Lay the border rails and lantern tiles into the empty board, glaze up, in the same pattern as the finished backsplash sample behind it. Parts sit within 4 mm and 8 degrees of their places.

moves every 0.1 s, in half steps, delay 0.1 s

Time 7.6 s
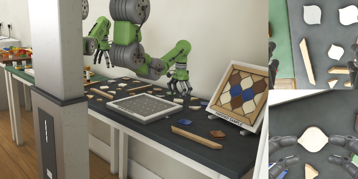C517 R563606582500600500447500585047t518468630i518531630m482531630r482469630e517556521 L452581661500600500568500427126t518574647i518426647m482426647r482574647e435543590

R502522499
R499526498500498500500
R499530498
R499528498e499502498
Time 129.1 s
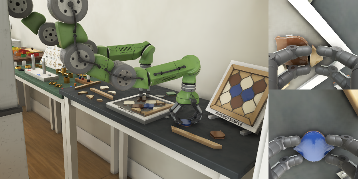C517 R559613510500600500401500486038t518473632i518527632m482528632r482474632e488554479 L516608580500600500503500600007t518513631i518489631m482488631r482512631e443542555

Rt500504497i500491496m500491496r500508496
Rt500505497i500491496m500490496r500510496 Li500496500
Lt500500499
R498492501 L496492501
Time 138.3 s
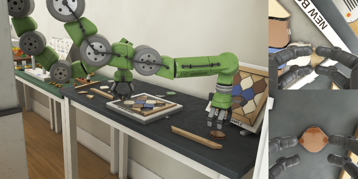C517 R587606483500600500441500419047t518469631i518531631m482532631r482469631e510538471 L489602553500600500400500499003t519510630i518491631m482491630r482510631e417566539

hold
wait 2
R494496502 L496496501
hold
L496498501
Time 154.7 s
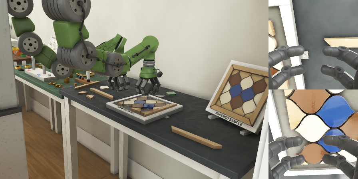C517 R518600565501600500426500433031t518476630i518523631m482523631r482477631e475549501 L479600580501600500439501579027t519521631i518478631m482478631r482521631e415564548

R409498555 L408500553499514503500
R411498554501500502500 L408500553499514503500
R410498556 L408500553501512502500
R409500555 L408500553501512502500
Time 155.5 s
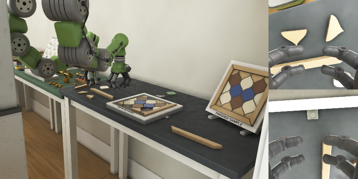C517 R480600589501600499425500433031t518476630i518523631m482523631r482477631e461547514 L440600603501600500454501589027t519521631i518478631m482478631r482521631e393564548

R411516554 L410500552501512502500
R419520548 L418500547501512502500
R434520538 L431498538501512502500
R454514525 L452498525501510502500
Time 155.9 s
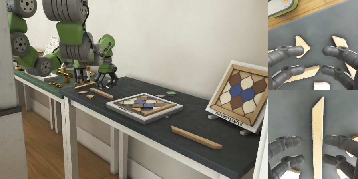C517 R462604600501600499425500433031t518476630i518523631m482523631r482477631e454543523 L422600614501600500462501593027t519521631i518478631m482478631r482521631e388563549

R474508512 L474498512
R488504503 L491498504501502502500
hold
R501498497 L499498498
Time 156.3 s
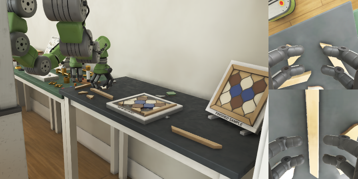C517 R456606604500600500426500433031t518476630i518523631m482523631r482477631e451542526 L417600617500600500466500594027t519521631i518478631m482478631r482521631e387562550

hold
hold
hold
hold
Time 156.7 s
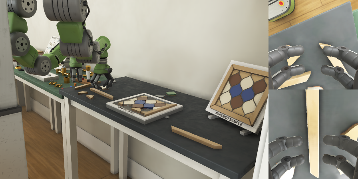C517 R457606604500600500426500433031t518476630i518523631m482523631r482477631e451542526 L417600617500600500466500594027t519521631i518478631m482478631r482521631e387562550

R504498495 L503498493
hold
L502498496
hold
hold
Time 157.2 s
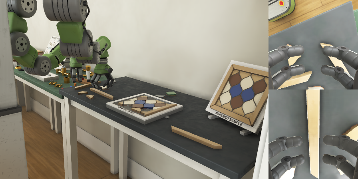C517 R457606603500600500425500433031t518476630i518523631m482523631r482477631e451542526 L417600617500600500466500594027t519521631i518478631m482478631r482521631e387562550

R499502496
R499508496
R499516496
R499520496
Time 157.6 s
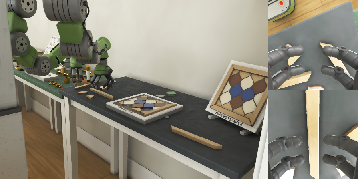C517 R457607603500600500426500433031t518476630i518523631m482523631r482477631e451542526 L417600617500600500466500594027t519521631i518478631m482478631r482521631e387562550

R499522496
R501522497
R501518497
R501512497
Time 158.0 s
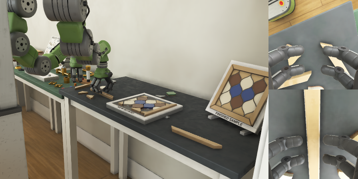C517 R457612603500600500426500433031t518476630i518523631m482523631r482477631e451543526 L417600617500600500466500594027t519521631i518478631m482478631r482521631e387562550

hold
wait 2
Rt500506500i500495500m500495500r500505500
hold
Ri500495500m500495500r500505500
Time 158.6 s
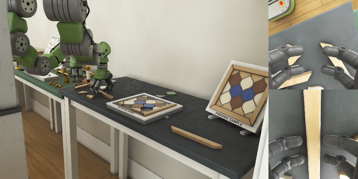C517 R457613603500600500425500433029t518477630i518523631m482523631r482477631e451543526 L417600617500600500466500594027t519521631i518478631m482478631r482521631e387562550

Rt500503500i500495500m500495500r500505500
Ri500495500m500495500r500505500
Rt500497500i500499500m500499500r500502500
Rt500501498i500494496m500494496r500506496
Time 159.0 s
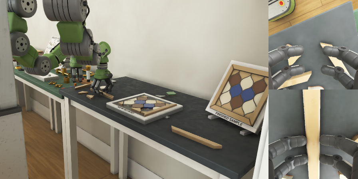C517 R457613603500600500426500433019t518482631i518517631m482517631r482483631e451543526 L417600617500600500466500594027t519521631i518478631m482478631r482521631e387562550

Rt500506496i500488493m500488493r500512493
Rt500510495i500483490m500483490r500517490
Ri500485492m500485492
R498492497i500486492
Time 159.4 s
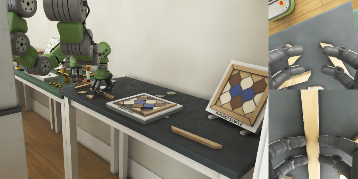C517 R457613603500600500425500433017t518483629i518515630m482516630r482483630e451543526 L417600617500600500466500594027t519521631i518478631m482478631r482521631e387562550

R498480497
R502462496500506500500
R508450490500516500500
R516446485500526500500 L504498492
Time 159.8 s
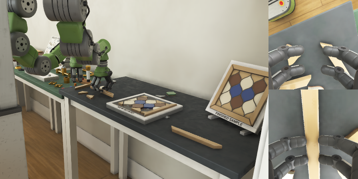C517 R457608603500600500424500436017t518483629i518515630m482516630r482483630e451543526 L417600617500600500466500594027t519521631i518478631m482478631r482521631e387562550

R523454477500532500500 L512498485
R532468472500536500500 L524504475e502500489
R537484469500540500500 L538516463
R540494466500540500500 L544522457
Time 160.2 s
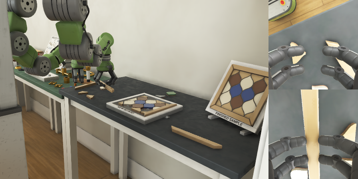C517 R463600599500600500410500456017t518483629i518515630m482516630r482483630e453544522 L421601613500600500466500594027t519521631i518478631m482478631r482521631e387563549

R539498465498538501500 L540520459
R540498466498538501500 L531514470
R539498468500540500500 L517510482
R539498468500540500500 L508506490
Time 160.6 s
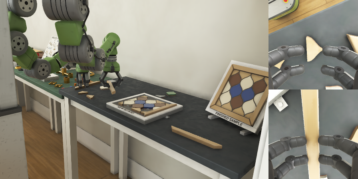C517 R471600592500600500401500483017t518483629i518515630m482516630r482483630e457547517 L428605607499600500466500594027t519521631i518478631m482478631r482521631e387565545

R537498466500538500500
R540498466499538498500
R540498466500540500500
R539496468500540500500
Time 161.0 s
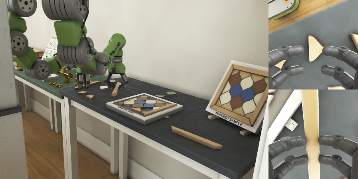C517 R480600586500600500401500512017t518483629i518515630m482516630r482483630e460551512 L429606606500600500466500594027t519521631i518478631m482478631r482521631e387566545

R539500465500538500500
R539498465500538500500
R540498466500538500500
R539498468497538499500
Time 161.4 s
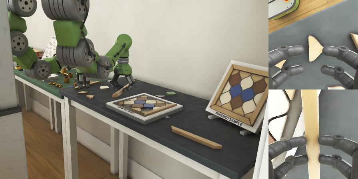C517 R488600579500600501408500540017t518483629i518515630m482516630r482483630e463554508 L429606606500600500466500594027t519521631i518478631m482478631r482521631e387566545

R539498468498538501500
R535500470500538500500
R528504474500536500500
R520506482499528498500
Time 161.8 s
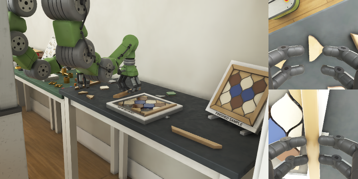C517 R496600573500600500423500564017t518483629i518515630m482516630r482483630e466555504 L429606606500600500466500594027t519521631i518478631m482478631r482521631e387566545

R512506490499518498500
R506502494500510500500
hold
hold
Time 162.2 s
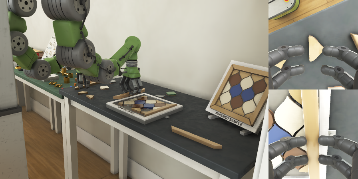C517 R498602571500600500431500573017t518483629i518515630m482516630r482483630e466556503 L429606606500600500466500594027t519521631i518478631m482478631r482521631e387566545

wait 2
R497500499 L498502497500498500500
R496504501 L496508498500496500500
R494510502 L496516498500496500500
R493512500500502500500 L498522497502496499500
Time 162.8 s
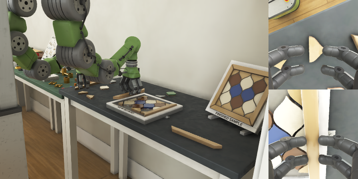C517 R498602571500600500431500572017t518483629i518515630m482516630r482483630e466557503 L429607606500600500465500593027t519521631i518478631m482478631r482521631e387566545

R494514499 L498524497
R497514499 L499522498
R499510498 L499518498
R501506497502500499500 L499512498
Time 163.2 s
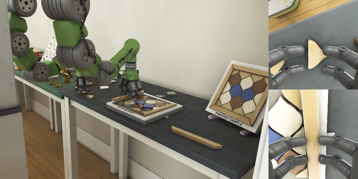C517 R497605572500600500432500573017t518483629i518515630m482516630r482483630e466558503 L428612606500600500463500593027t519521631i518478631m482478631r482521631e386569544

R503502493
R503502491
R503502493 Le499486503
R501506497
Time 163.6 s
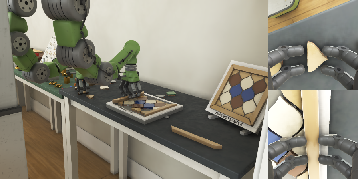C517 R497607571500600500432500573017t518483629i518515630m482516630r482483630e466558502 L428613606500600500463500593027t519521631i518478631m482478631r482521631e386569543

R499506498
R497504499
hold
hold
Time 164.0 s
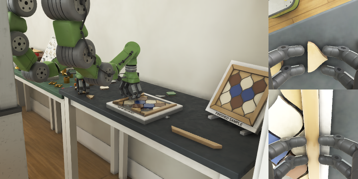C517 R497608571500600500432500573017t518483629i518515630m482516630r482483630e466559502 L428613606500600500463500593027t519521631i518478631m482478631r482521631e386569543

hold
hold
hold
R499500498
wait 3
Rt500504498i500493497m500492497r500509496 Lt500495500i500505500m500505500r500494500
Rt500500501i500499500m500499500r500501500
Rt500499500i500501500m500501500r500499500 Li500505500m500505500
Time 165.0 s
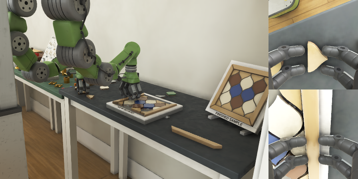C517 R497609571500600500432500573017t518483629i518516630m482516630r482483630e466559502 L428613606500600500463500593023t519519631i518480631m482480631r482519631e386569543

Rt500498500i500502500m500502500r500498500 Lt500497500i500505500m500505500r500494500
R499500498t500498499i500502499m500502499r500498499 Li500505500m500505500r500494500
Rt500497500i500503500m500503500r500498500 Lt500497500i500505500m500505500
Rt500497500m500502500r500498500 Lt500501499i500501499m500501499r500498498
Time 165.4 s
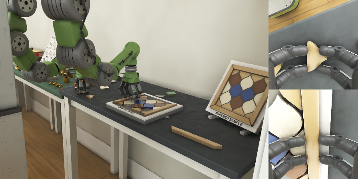C517 R497609571500600500432500573021t518480629i518518630m482518630r482481630e466559502 L428613606500600500463500593015t519516631i518485631m482484631r482515632e386569543

Rt500499500r500498500 Lt500499498i500504498m500504498r500494496
Rr500498500 Lt500496497i500507496m500507496r500491494
Rr500498500 Lt500495497i500508496m500509496r500489494
Rr500499500
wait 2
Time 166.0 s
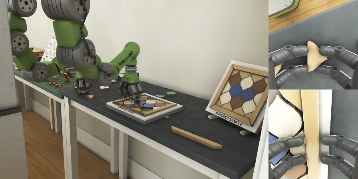C517 R497609571500600500432500573025t518479629i518520630m482520630r482479630e466559502 L428613606500600500463500593015t519516631i518485631m482485631r482515632e386569543

Rr500501500
hold
L499500498
hold
Ri500501500m500501500r500499500
Rt500500501
Ri500502500m500502500
R499496498i500501500m500501500r500500501 L499498498
R499486498 L499488498
R501474497500498500500 L501474497
R503460491500490500500 L510458489500508500500
R510456482500480500500 L521448477500518500500
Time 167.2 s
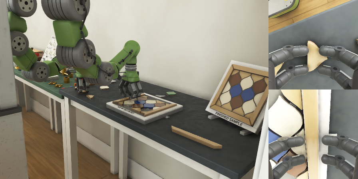C517 R497606571500600500431500573026t518479630i518521630m482521630r482479631e466558502 L428611606500600500463500593015t519516631i518485631m482485631r482515632e386568544

R518470469500470500500 L540452459500528500500
R528488458500464500500 L558462443498534501500
R535498448498462501500 L572474431498538501500
R539500446498460501500 L579486427500538500500
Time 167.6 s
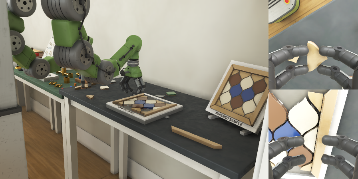C517 R501600566500600501418500558026t518479630i518521630m482521630r482479631e467557499 L436602598500600500480500598015t519516631i518485631m482485631r482515632e388563543

R539500443500460500500 L581494423500538500500
R539500443499460498500 L581498423499538498500
R537498443499460498500 L581498423499538498500
R537498443500460500500 L581498423499536498500
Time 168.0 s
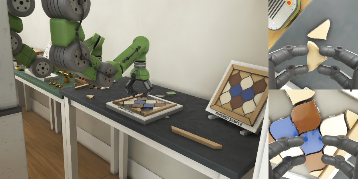C517 R510600554500600500405500532026t518479630i518521630m482521630r482479631e468557492 L453600583499600501508500600015t519516631i518485631m482485631r482515632e393562542

R539500443500460500500 L581498423499536498500
R539500443499460498500 L581498423499538498500
R538500444499460498500 L581498423499538498500
R538498444499460498500 L581498423499536498500
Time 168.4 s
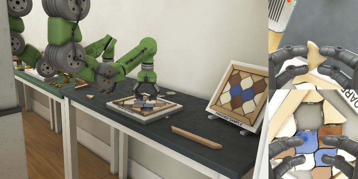C517 R518600543500600501400500503026t518479630i518521630m482521630r482479631e469557486 L471600567499600501535500594015t519516631i518485631m482485631r482515632e402561541

R538498444499458498500 L581500423499536498500
R538498444500460500500 L579500427499538498500
R538498444498460501500 L567504437498536497500t500496498r500489493
R536500445497460499500 L552508452498530497500
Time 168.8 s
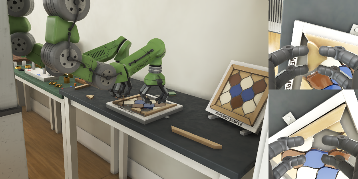C517 R526600531500600501404500474026t518479630i518521630m482521630r482479631e470555481 L488600551499600501559500581015t519516631i518485631m482485631r482515632e415558538

R530498454499462498500 L532508469499522498500
R522498464499466498500 L515504486499514498500
R512498478499476498500 L502502496
R505498490500486500500
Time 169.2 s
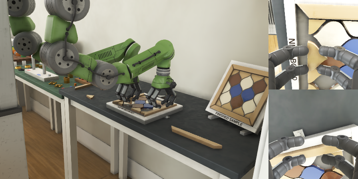C517 R533600521500600500414500448026t518479630i518521630m482521630r482479631e471554478 L496602543499600500572501569015t519516631i518485631m482485631r482515632e421557536

R501498497500494500500
hold
hold
hold
L497498499
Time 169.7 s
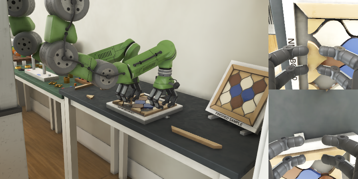C517 R535600520500600500418500443026t518479630i518521630m482521630r482479631e472553478 L496602543500600500572500569015t519516631i518485631m482485631r482515632e421557536

R496496501 L496498501
hold
R496498501 L497498502
hold
hold
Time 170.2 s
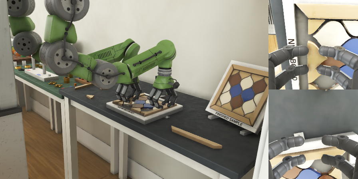C517 R534600520500600500418500443026t518479630i518521630m482521630r482479631e472553477 L496602544500600500572500569015t519516631i518485631m482485631r482515632e421557536

L497502499
L497506499
L496512501
L496516501500498500500
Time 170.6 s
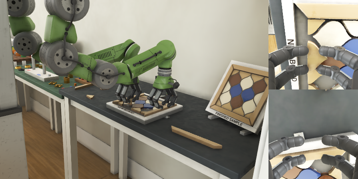C517 R534600520500600500418500443026t518479630i518521630m482521630r482479631e472553477 L496603543500600500572500569015t519516631i518485631m482485631r482515632e421557536

L496520501
L497518499
L497516499
L498508501
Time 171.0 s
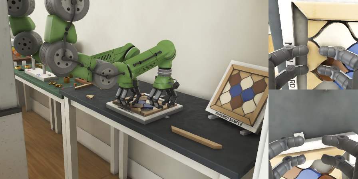C517 R534600520500600500418500443026t518479630i518521630m482521630r482479631e472553477 L496607544500600500572501570015t519516631i518485631m482485631r482515632e420559536

L497504499
hold
hold
Lt500498499i500504498m500504498r500494497
Lt500499500i500501500m500501500r500499500
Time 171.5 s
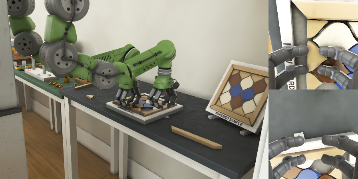C517 R534600520500600500418500443026t518479630i518521630m482521630r482479631e472553477 L496608543500600500572500570015t519516631i518485631m482485631r482515631e420559536

Lt500501500i500499500m500499500r500501500
Lt500502500i500498500m500498500r500502500
Lt500503500i500497500m500497500r500503500
Lt500504500i500496500m500496500r500504500
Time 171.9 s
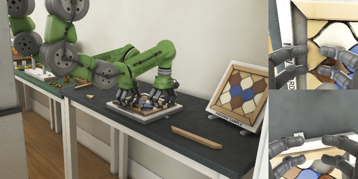C517 R534600520500600500418500443026t518479630i518521630m482521630r482479631e472553477 L496608543500600500572500570016t519516631i518484631m482484631r482515631e420559536

Lt500502500r500505501
hold
hold
Lr500503501
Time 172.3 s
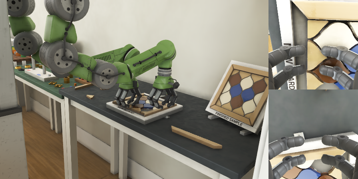C517 R534600520500600500418500443026t518479630i518521630m482521630r482479631e472553477 L496608543500600500572500570023t519520631i518480631m482480631r482519631e420559536

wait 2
R485498510 L498488501t500505500i500495500m500495500r500509501
R469498523 L497474502t500511502i500489500m500489500r500516500
R449498538 L488460510502498499500t500511500i500489500m500489500r500512499
R430498550 L477456523502494499500r500506499
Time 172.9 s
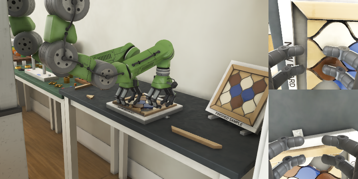C517 R532600522500600500418500443026t518479630i518521630m482521630r482479631e470554478 L496606544500600500572500570031t519524631i518477631m482476631r482527632e420558536

R417498559 L458468542500492500500t499503499r500500499
R410498564 L443488559498490501500
R410498566 L431498574500488500500
R410500566 L426500580500488500500
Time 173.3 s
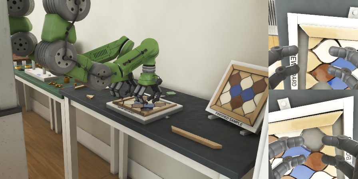C517 R516600534500600500418500443026t518479630i518521630m482521630r482479631e464555479 L488600552500600500568500574046t518531631i518469631m482469631r482532631e415558538

R410500566 L424500581501490502500
R410500566 L424500581501490502500
R411498565 L422500582501488502500
R410498564 L422500582501488502500
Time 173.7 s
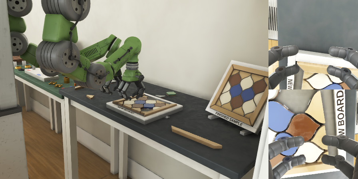C517 R497600548500600499418500443026t518479630i518521630m482521630r482479631e460556483 L473600569501600500562500579046t518531631i518469631m482469631r482532630e404560542

R413498564 L424500581501488502500
R411500565 L424500581501490502500
R411498565 L425498583501490502500
R413498564 L424500581501488502500
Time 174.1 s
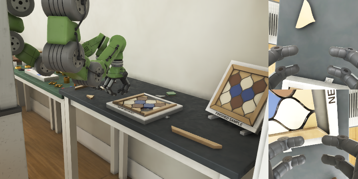C517 R478600562501600499418500443026t518479630i518521630m482521630r482479631e456556491 L456600586500600500555500584046t518531631i518469631m482469631r482532630e396560544

R413498564 L424500581501488502500
R410502564 L424500581501488502500
R412512563 L424498581503488501500
R415522563 L424498581503490501500
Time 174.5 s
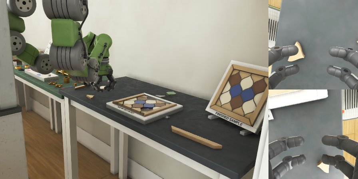C517 R460600576500600499418500443026t518479630i518521630m482521630r482479631e451555502 L441600604500600499547501588046t518531631i518469631m482469631r482532630e392559548

R427524553 L426498580501490502500
R444518542 L427498579501488502500
R466512525 L438498567501488502500
R483506511 L452498551503490501500
